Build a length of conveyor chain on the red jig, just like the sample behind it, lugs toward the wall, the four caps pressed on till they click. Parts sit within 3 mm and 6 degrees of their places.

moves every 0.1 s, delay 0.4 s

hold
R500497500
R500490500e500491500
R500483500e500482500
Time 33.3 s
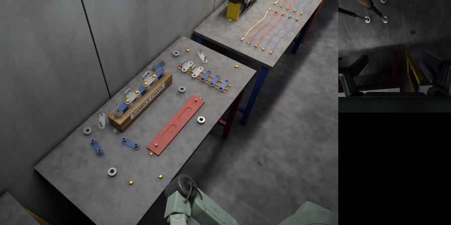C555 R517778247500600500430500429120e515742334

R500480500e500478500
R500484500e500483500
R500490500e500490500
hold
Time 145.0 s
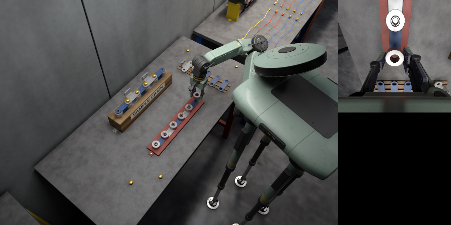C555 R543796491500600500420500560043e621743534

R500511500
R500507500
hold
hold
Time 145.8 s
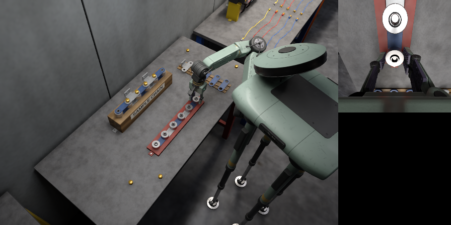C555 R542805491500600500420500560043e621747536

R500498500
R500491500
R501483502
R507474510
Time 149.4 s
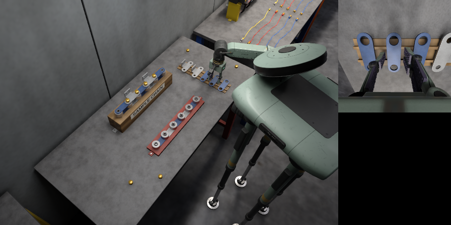C555 R573807533500600500420499560040e662754516

hold
hold
hold
R500492498
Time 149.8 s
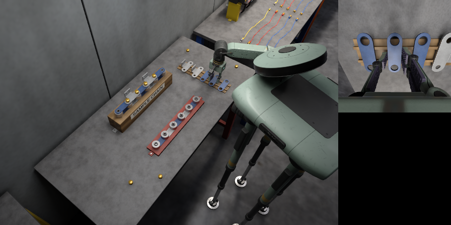C555 R573807533500600501420499560035e662754516

R497483494
R487475482
R476474469
R469478460
R467484456
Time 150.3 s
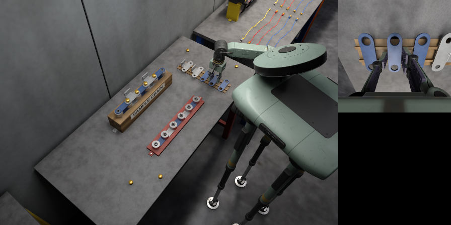C555 R573804532500600501420500560035e661752516

R467488455
R466489454e459489521
R465489454e453494523
R464490454e445498524
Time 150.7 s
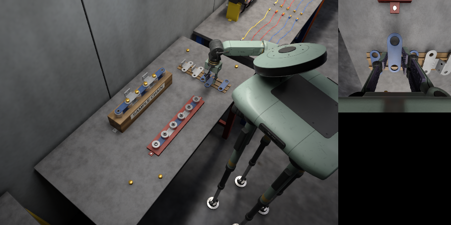C555 R562795517501600501420500560035e651743520

R466493455499501501500e441501522
R468497457e440502518
R476504468e455500510
R485509481e471506507
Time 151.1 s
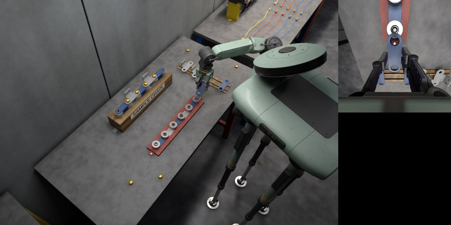C555 R547791498501600501420500560035e631738529

R494508491e486508505
Re495505502
R500500500500500500500
hold
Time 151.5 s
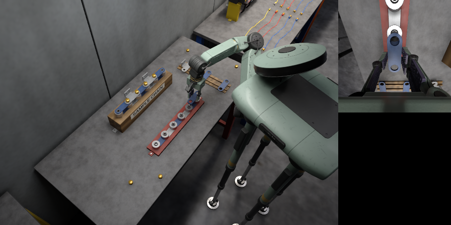C555 R537792484500600501420500560035e612739534

hold
R500501500
R500503500
R500510500
R500517500
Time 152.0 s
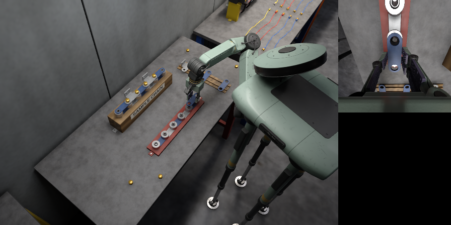C555 R537793484500600500420500560035e610740535

R500516500
R500510500
R500505500
hold
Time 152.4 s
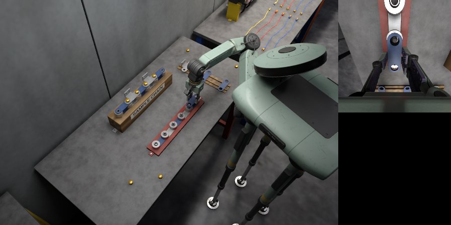C555 R537797484500600500420500560035e610741536

hold
R500500500500499500512
hold
hold
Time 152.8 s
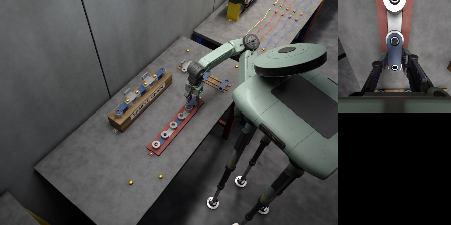C555 R537800484500600500420500560035e610742536

hold
R500499500
R500492500
R502483501
